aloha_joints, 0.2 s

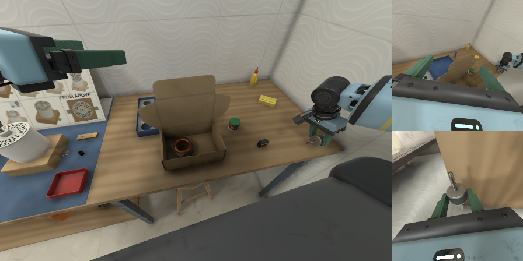R joints 104 85 -92 103 74 -99 -71, 359 -576 888, -26 -31 -92, 97 -3 -26, 44. L joints 88 30 -27 131 -121 79 30, 487 73 1228, 65 -70 -29, -72 -69 4, 110. Torso joints 422. Base. Camera 180 -23 1326, 62 -18 -76, -28 -96 0
[1.532, 0.530, -0.474, 2.283, -2.118, 1.380, 0.527, 1.00, 1.822, 1.479, -1.600, 1.801, 1.294, -1.721, -1.246, 0.40, 0.422, 0.000, 0.000, 0.000]

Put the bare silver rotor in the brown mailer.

[1.537, 0.530, -0.472, 2.282, -2.115, 1.382, 0.527, 1.00, 1.968, 1.421, -1.684, 1.869, 1.336, -1.802, -1.211, 0.31, 0.421, 0.000, 0.000, 0.000]
